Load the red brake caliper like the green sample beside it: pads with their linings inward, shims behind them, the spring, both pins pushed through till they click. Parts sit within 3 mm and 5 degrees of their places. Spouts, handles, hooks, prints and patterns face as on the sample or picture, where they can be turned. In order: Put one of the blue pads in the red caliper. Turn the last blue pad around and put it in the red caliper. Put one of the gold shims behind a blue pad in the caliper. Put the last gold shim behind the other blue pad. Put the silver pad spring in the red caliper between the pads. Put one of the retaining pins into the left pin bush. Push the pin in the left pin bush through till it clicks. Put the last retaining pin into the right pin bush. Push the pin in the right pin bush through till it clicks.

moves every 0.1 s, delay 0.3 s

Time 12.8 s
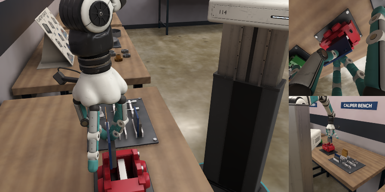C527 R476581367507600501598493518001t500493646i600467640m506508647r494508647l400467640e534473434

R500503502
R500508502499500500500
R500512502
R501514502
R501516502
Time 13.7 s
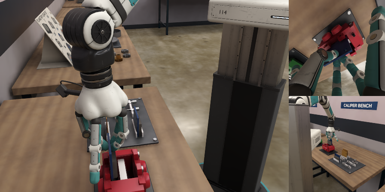C527 R476590367507600501598493518001t500493646i600467640m506508647r494508647l400467640e533479433

R501514501
R501510502
R501507502
R500503501
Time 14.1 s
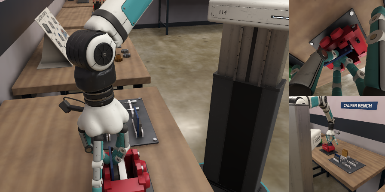C527 R476599367507600501598493518001t500493646i600467640m506508647r494508646l400467640e532485432

hold
hold
hold
R501499502t500511493m493492494r508490493
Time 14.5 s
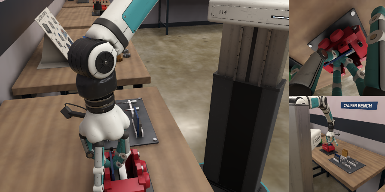C527 R476602367507600501598493518001t500493645i600467640m506508647r495508646l400467640e531487432

Rt500499500m500499500r500499500
Rm500501500r500501500
R500500501
R500500501t500500499m500501499r500501499
Rm500500499
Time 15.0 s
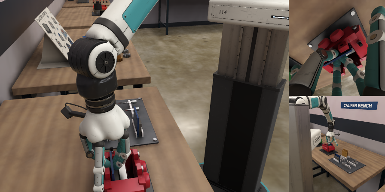C527 R477602367507600501598494518004t500491646i600467640m507509648r494509647l400467640e532486432

Rt500496499m502502499r499502499
Rt500496500
Ri501500499r499501500l499500499
Rt500499501i505499496l495499496
